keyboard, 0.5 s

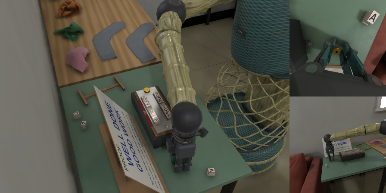R 103 800 490, 0 100 -1, 16 -1 -99, 24. Camera 822, -2 70 71, 100 2 0

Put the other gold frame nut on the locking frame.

> a13 r69 w53 e1 x24
